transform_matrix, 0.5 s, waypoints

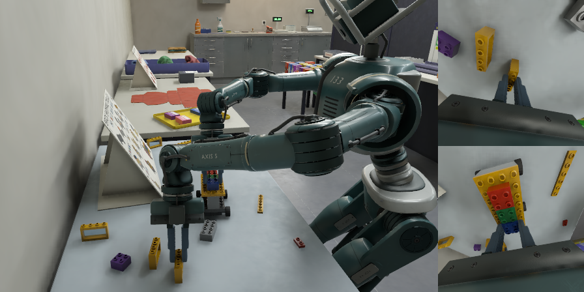R 440 196 103, -8 34 -94, -98 -21 0, 30. L 472 449 43, -7 34 -94, -98 -22 -1, 14. Base. Camera 292 1053 533, 14 -92 -36, -99 -15 0
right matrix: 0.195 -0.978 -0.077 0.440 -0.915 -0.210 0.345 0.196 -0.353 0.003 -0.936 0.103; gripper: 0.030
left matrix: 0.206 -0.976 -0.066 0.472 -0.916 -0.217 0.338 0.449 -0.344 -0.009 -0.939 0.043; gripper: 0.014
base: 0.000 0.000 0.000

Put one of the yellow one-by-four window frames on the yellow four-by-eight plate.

right matrix: 0.196 -0.978 -0.077 0.440 -0.919 -0.211 0.332 0.198 -0.341 0.005 -0.940 0.088; gripper: 0.000
left matrix: 0.206 -0.976 -0.065 0.472 -0.916 -0.216 0.338 0.449 -0.344 -0.010 -0.939 0.042; gripper: 0.000
